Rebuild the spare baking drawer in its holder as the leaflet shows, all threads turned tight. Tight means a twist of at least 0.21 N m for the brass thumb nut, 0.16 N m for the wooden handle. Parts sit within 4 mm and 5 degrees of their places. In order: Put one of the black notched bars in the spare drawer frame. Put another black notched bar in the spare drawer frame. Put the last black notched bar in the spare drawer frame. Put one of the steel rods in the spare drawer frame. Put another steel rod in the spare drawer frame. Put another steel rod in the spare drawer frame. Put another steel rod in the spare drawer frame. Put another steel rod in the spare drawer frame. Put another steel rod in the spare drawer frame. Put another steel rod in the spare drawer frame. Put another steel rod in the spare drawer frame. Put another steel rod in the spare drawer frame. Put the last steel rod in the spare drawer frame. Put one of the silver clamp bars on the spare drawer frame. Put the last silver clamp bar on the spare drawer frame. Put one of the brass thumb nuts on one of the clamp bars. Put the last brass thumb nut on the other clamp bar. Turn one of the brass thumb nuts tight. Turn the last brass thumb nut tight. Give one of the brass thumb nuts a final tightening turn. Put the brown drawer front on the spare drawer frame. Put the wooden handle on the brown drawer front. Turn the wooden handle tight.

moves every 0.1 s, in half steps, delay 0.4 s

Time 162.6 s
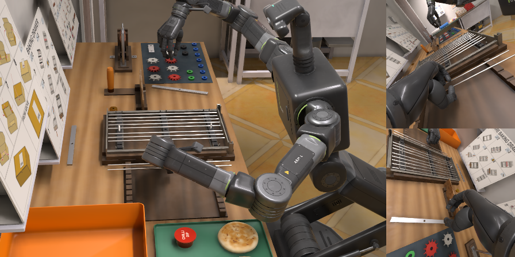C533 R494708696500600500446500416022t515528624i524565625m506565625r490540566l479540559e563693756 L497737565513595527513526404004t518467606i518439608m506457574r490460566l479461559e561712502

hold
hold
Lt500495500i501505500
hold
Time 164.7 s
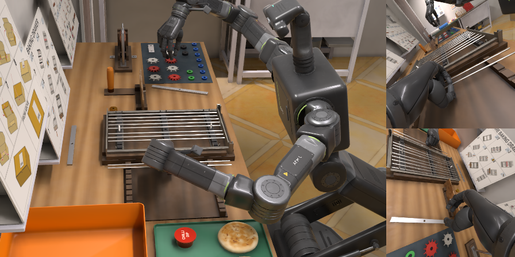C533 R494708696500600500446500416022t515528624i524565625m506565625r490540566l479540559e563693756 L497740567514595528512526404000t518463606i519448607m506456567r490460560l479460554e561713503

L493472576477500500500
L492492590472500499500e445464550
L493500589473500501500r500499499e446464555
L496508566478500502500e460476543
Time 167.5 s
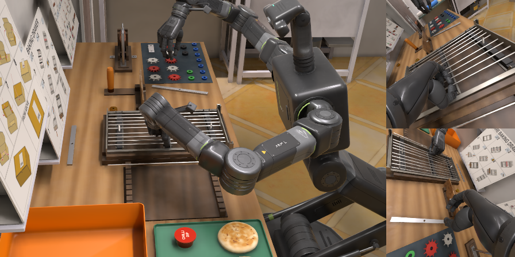C533 R494708697500600500446500416022t515528624i524565625m506565625r490540566l479540559e563693756 L494736593516599502512500401000t518464606i519446608m506455563r490457556l478459551e543704518

Lt500499501m500500502r500500503
Lm500500502r500500502l500500502
Lm500500502r500500502
Lt500499500r500500502l500500502
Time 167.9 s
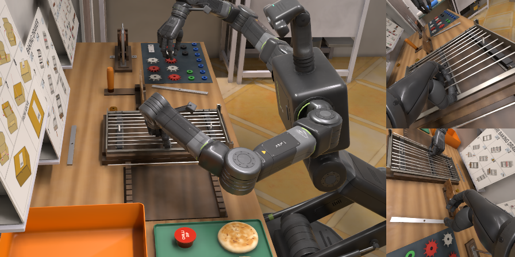C533 R494708697500600500446500416022t515528624i524565625m506565625r490540566l479540559e563693756 L494736593516599502512500401006t518469606i518440608m506456568r490460559l479460554e543704518

Lm500500502r500500502
Lm500500502r500500502l500500502
Lm500500502r500500502
Le498492501
Le500472500
Le503454498
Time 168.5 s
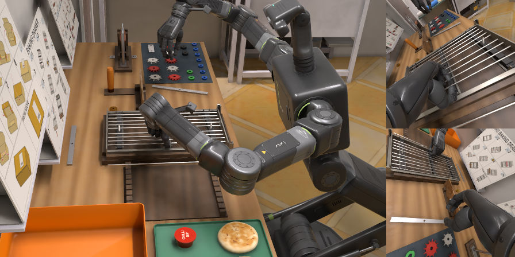C533 R494708697500600500446500416022t515528624i524565625m506565625r490540566l479540559e563693756 L494736593516599502512500401005t518468607i518439608m506457573r490460565l478461558e543704518

Le504442499
L503498498500500500500e504442502
Le505446504
Le505444509
Le506444511
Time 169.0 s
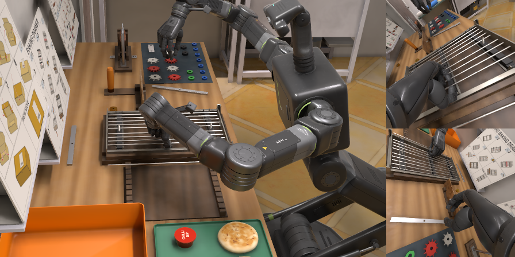C533 R494708697500600500446500416022t515528624i524565625m506565625r490540566l479540559e563693756 L494736593516599502512500401005t518467607i518439608m506457574r490460566l478461559e544699517

Le502448516
Le502450519
Re497498500 Le504446522
Le502450526
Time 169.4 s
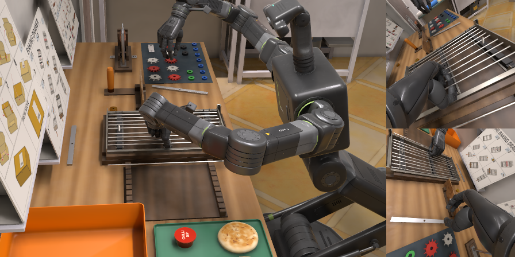C533 R494708697500600500446500416022t515528624i524565625m506565625r490540566l479540559e563693756 L494736593516599502512500401005t518467607i518439608m506456574r490460566l478461559e545687518

Le504454525
hold
hold
hold
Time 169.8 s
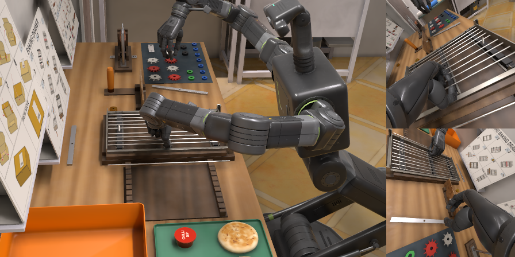C533 R494708697500600500446500416022t515528624i524565625m506565625r490540566l479540559e563693756 L494736593516599502512500401005t518467607i518439608m506457574r490460566l478461559e547675521

hold
hold
L501478492503500500500
L498462481508500501500e512514476
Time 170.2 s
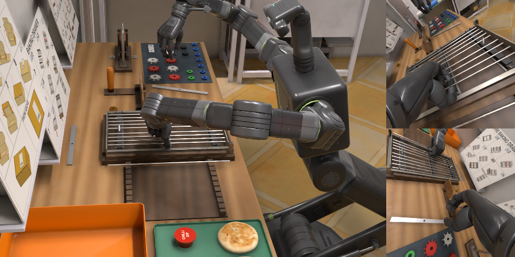C533 R494708697500600500446500416022t515528624i524565625m506565625r490540566l479540559e563693756 L494736593516599502512500401005t518467607i518439608m506457574r490460566l478461559e547669524

L501468462520500502500e519542450
Re498500501 L507490444530500502500e528566432
L509502430535500503500e536582426
L509504427538500503500e542594430
L510506431535500503500e538588445
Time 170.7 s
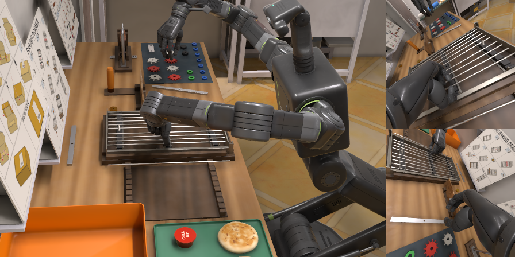C533 R494708697500600500446500416022t515528624i524565625m506565625r490540566l479540559e563693756 L494732591516599505512503401005t518467607i518439608m506456574r490460566l478461559e549670522

L510510441530500502500e533570461
L508522461521500501500e523554477
L505532481513500500500e510546490
L502526493e500530497
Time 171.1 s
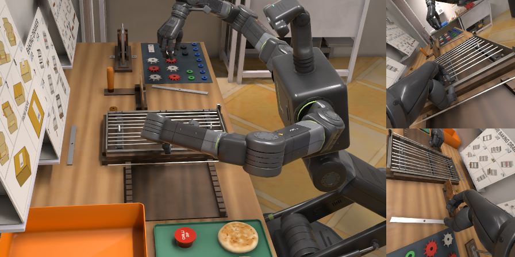C533 R494708696500600500446500416022t515528624i524565625m506565625r490540566l479540559e563693756 L495731579513595528512526404005t518467607i518439608m506456574r490460566l478461559e556686507

hold
hold
hold
hold
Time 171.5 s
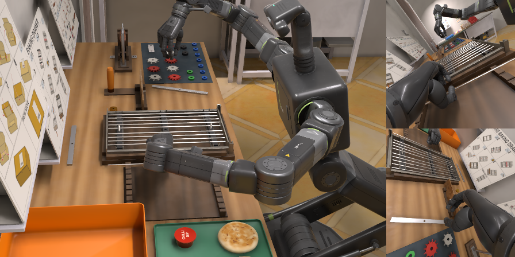C533 R494708696500600500446500416022t515528624i524565625m506565625r490540566l479540559e563693756 L496736571511590543511542410005t518467607i518439608m506456574r490460566l478461559e562699501

hold
L502498499
hold
L503500500
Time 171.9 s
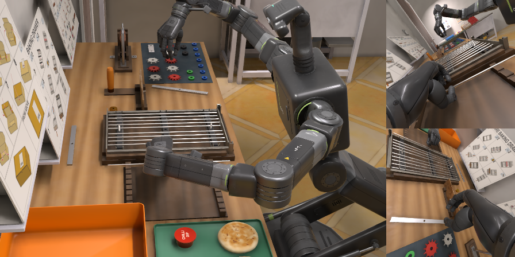C533 R494708696500600500446500416022t515528624i524565625m506565625r490540566l479540559e563693756 L496737571512589543511542410005t518467607i518439608m506456574r490460566l478461559e562700501

L504508505
L503516508501500502500
L503518510e498522501
L503516508e498524501
L504510505
hold
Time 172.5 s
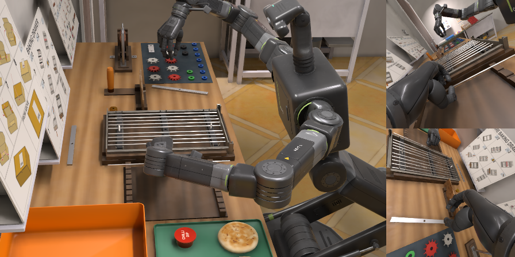C533 R494708696500600500446500416022t515528624i524565625m506565625r490540566l479540559e563693756 L496738571512589543511542410005t518467607i518439608m506456574r490460566l478461559e562700501

hold
Lt500497500i500503500
Lt500495500i501505500
Li501505500
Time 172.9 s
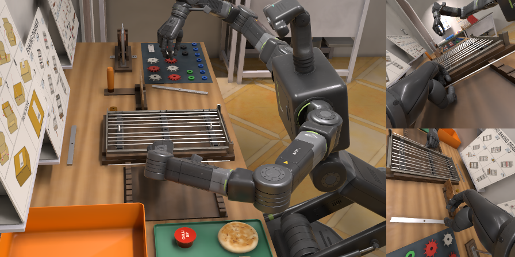C533 R494708696500600500446500416022t515528624i524565625m506565625r490540566l479540559e563693756 L497742573511589544511542410005t518467607i518439608m506456574r490460566l478461559e562704501

Li501505500
Li500505500
Lt500503499i500501499
Lt500501498i500502498m500500499r500500499l501500499
Lt500499498m500500497r500500497l501500497
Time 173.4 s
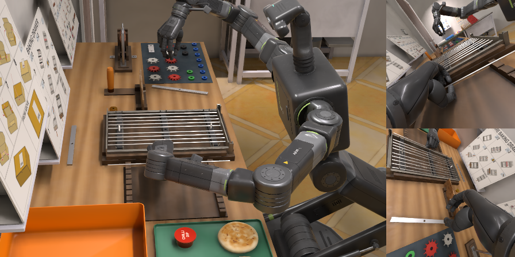C533 R494708696500600500446500416022t515528624i524565625m506565625r490540566l479540559e563693756 L497742573511589544511542410000t518464607i519443608m506456574r490460566l478461559e562704501

Lt501496498i501504498
Lt501496499m500500497r500500497
L502496499m500500497r500500497l501500498
L503480500t500497499i500504499m500500497l501499498
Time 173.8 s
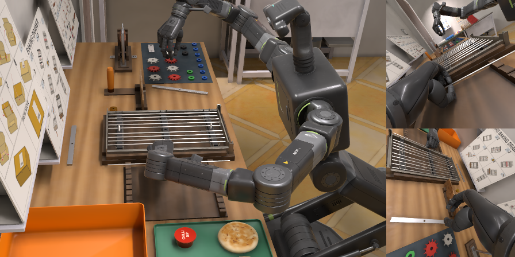C533 R494708696500600500446500416022t515528624i524565625m506565625r490540566l479540559e563693756 L497741573511589544511543410000t518465606i519446607m506456574r490460566l478461559e562704501

L503460500m500500497r500500497l500499498e500502500
L502446499t500496499m500500497r500500497l500500498e500504500
L502444499t500496498m500500497l500500498e497502502
L502440506494500499500m500500497r500499497l500499498
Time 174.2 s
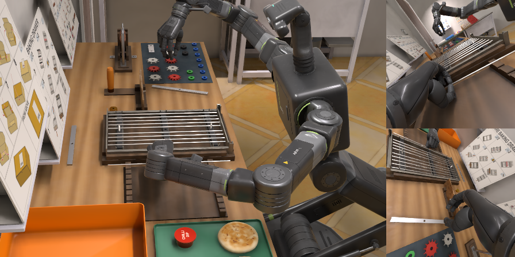C533 R494708696500600500446500416022t515528624i524565625m506565625r490540566l479540559e563693756 L497741573511589544511542410000t518463605i520447607m506456570r490460562l479461556e562704501

L501442514487500500500
L498458527479500499500i501504497m500499498l500499498
L497482535470500498500r499499499
L498496542465500497500
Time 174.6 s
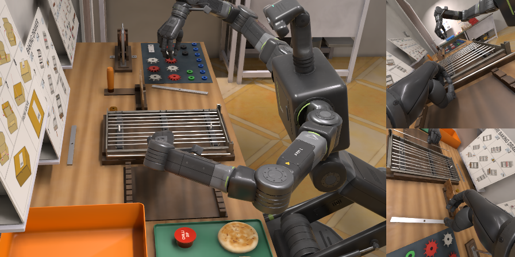C533 R494708696500600500446500416022t515528624i524565625m506565625r490540566l479540559e563693756 L497732573511589544511542410000t518463606i519448608m507456566r491460559l479460553e562704501

L497498545463500498500
L498500542466498499500r500498499l500499500
L499502534472498499500e470464536
L500516523482500499500e480478526
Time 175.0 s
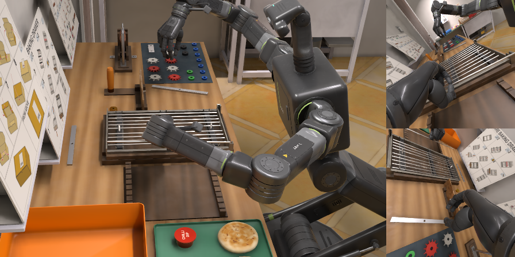C533 R494708696500600500446500416022t515528624i524565625m506565625r490540566l479540559e563693756 L496724577512595530512529405000t518463606i519448608m507455563r490459557l479459551e557697505

L501528512490500500500
L502522503496500501500
L502508499
hold
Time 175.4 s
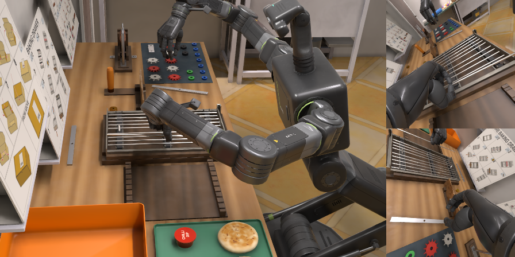C533 R494708697500600500446500416022t515528624i524565625m506565625r490540566l479540559e563693756 L495725585514599507513505401000t518463606i519448608m507455563r490457556l478458551e550689512

hold
hold
L501508502500502497500
L501518504501502494500
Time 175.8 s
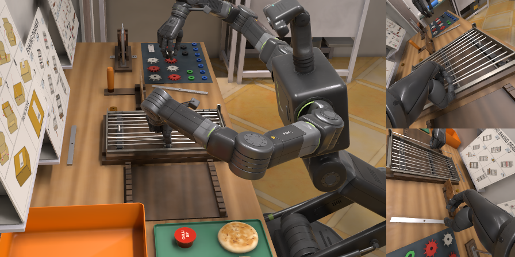C533 R494708696500600500446500416022t515528624i524565625m506565625r490540566l479540559e563693756 L495729587514599502513500401000t518463606i519448608m507455563r490457556l478458551e548689514

L501522504
L501520502502500499500
L502518499
L503516498
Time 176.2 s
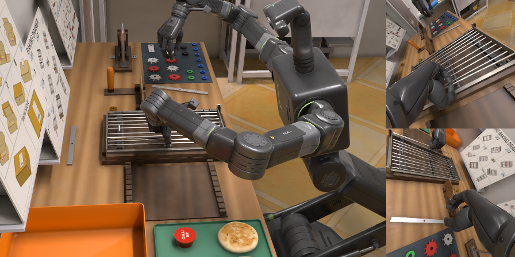C533 R494708697500600500446500416022t515528624i524565625m506565625r490540566l479540559e563693756 L495731587515599502512500401000t518463606i519448608m507455563r490457556l478458551e548689514

hold
L503502498t500497499i500503498
L502498499t500499499i500501499
Lt500501500i500499500
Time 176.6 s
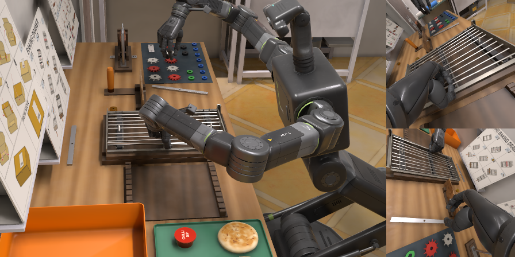C533 R494708697500600500446500416022t515528624i524565625m506565625r490540566l479540559e563693756 L495735588517599502512500401000t518463606i519448608m507455563r490457556l478458551e547692515

Lt500502500
Lt500503500i500498500
Lt500504500i500495500m500500501r500501501l500500501
Lt500504500i499492500m500501505r500502504l501502503
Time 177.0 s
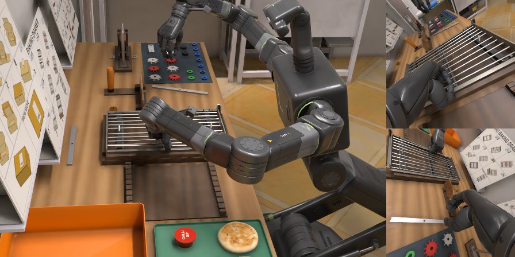C533 R494708697500600500446500416022t515528624i524565625m506565625r490540566l479540559e563693756 L495736588517599502512500401000t518463606i519448608m507455563r490457556l478458551e547692515

Lt500502500m500502507l501503504
Lt500500501m500501507r500501507l500501503
Lm500500506r500501505l500501502
Lr500501504l500500502
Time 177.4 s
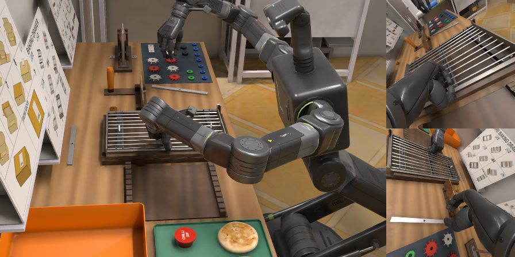C533 R494708697500600500446500416022t515528624i524565625m506565625r490540566l479540559e563693756 L495736588517599502512500401002t517466606i519444608m507455564r490458556l478458551e547692515

Lr500500502
Lm500500501r500500502l500500502
hold
Ll500500502
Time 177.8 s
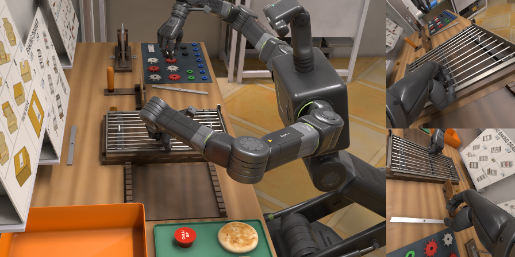C533 R494708697500600500446500416022t515528624i524565625m506565625r490540566l479540559e563693756 L495736588517599502512500401004t517467606i518439608m507457572r490460563l478460555e547692515

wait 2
Rt500499501i499502501m500499500 Ll501500501
Rt500491502i499512503m499493496
Rt500477502i498525502m499482478
Rt500466499i495532499m500480461
Rt500469497i495529496m500486461
Rt500480497i494517496m501495474
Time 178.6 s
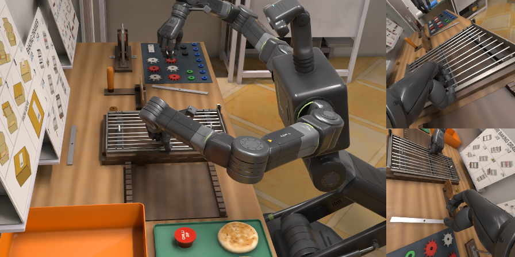C533 R494708697500600500446500416023t515528624i524567626m506565625r490540566l479540559e563693756 L495736588517599502512500401004t517467606i518439608m507457574r490460566l479460559e547692515

hold
Ri497501499m500500495
Rm500501496
hold
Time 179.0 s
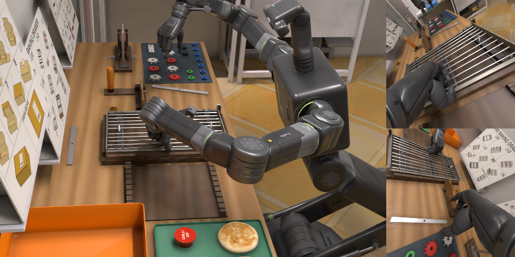C533 R494708697500600500446500416064t515493624i519602625m506543584r490540566l479540559e563693756 L495736588517599502512500401004t517467606i518439608m507457574r490460566l479460559e547692515

hold
hold
hold
hold
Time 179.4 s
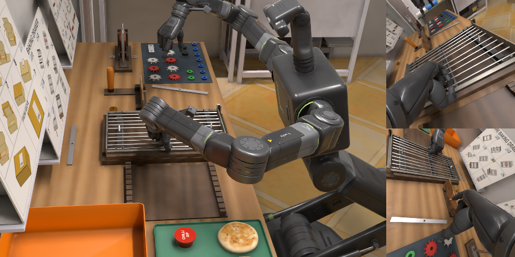C533 R494708697500600500446500416071t515488623i515605624m506543575r490540566l479540559e563693756 L495736588517599502512500401004t517467606i518439608m507457574r490460566l479460559e547692515

R509518498500492500500t500504501i500489502 L501476492500496500500
R514540499500482500500t500510501i500483499 L501456479498494501500t500501500e514474492
R522562498500474500500t500512501i500483495 L511450456498486504500
R526574498500468500500t500512499i500487488 L524456433499478506500t500500499
R528584496500466500500t500510495i501488485 L534460410498470507500t500499500
R526580495500466500500t500511488i501490489 L535458399496466508500
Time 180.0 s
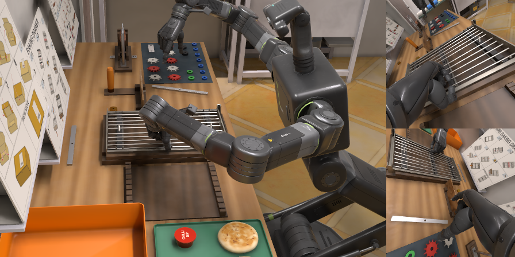C533 R494711697500600500449500414066t515490624i515599625m506543574r490540566l479540559e563694756 L494733587517599502513500401004t517467607i518439608m507457574r490460566l479460559e547692514

R520574497500472500500t501512484i501490494 L537456395496464508500e597490439
R516566498500480500500t501510487i501491499 L540454395495462506500
R510554500500488500500t501511493i501494500 L539456397495464506500
R504544499t501510497i501496500 L539456397495464506500t500501500
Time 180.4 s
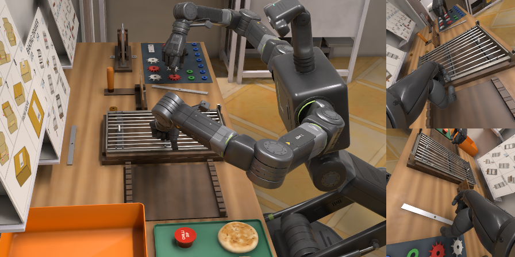C533 R499727696500600500470500405040t515506622i516578611m506543574r490540566l479540559e567698758 L499725572512599503530499405004t517467606i518439608m507457574r490460566l479460559e559688505

R502524499t500505499 L539456397495464506500
R503506500 L536460403495468506500
L530466421496474505500
Rt501503500 L521476446498480504500
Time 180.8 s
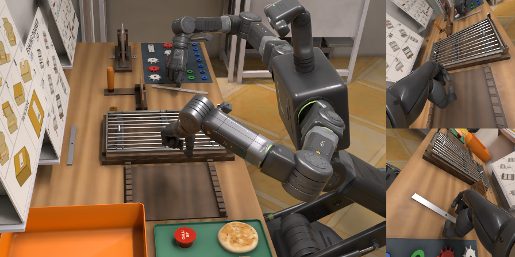C533 R502740696500600500483500402022t516520607i517569608m506543574r490540566l479540559e569701759 L507716550506600502554499416004t518467606i518439608m507457574r490460566l479460559e579687494

L511486471
R500500500t501501500i500499500
Rt500500499i500497499m500500499r500500499l500500499
Rt500501500i499500500m501500500r500499500l500499500
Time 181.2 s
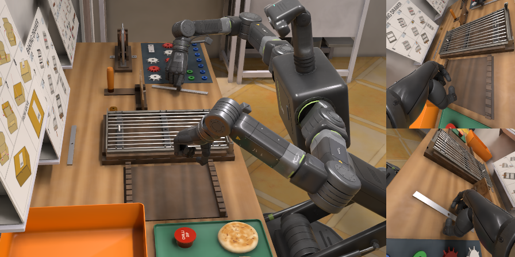C533 R502742696500600500483500402017t516523606i518568608m506543574r490540566l479540559e569701759 L514708532501600501571500430005t517468606i518439608m507457574r490460566l479460559e594691489

hold
Ri500501500m500500501r500500501
hold
hold
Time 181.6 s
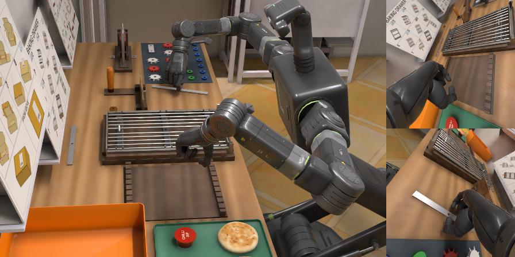C533 R502742696500600500482500402014t517525606i518566608m506543574r490540566l479540559e569701759 L515708530500600500573500432005t517468606i518439608m507457574r490460566l479460559e597692489

hold
hold
L501498502
hold
L501498502
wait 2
R502506499
R502514499
R500520500
R501518502
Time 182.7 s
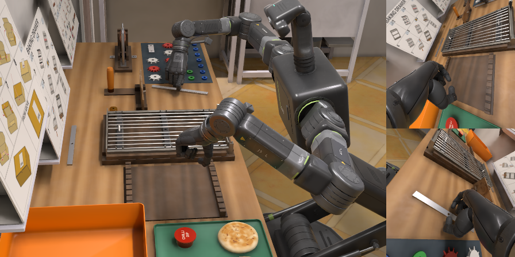C533 R502742696500600500482500402013t517527606i517567608m506543574r490540566l479539559e569701759 L514707530500600500573500432005t517468606i518439608m507457574r490460566l479460559e596692489

R501510502
R503502500
R502498499501500502500
Rt500505500i500495500
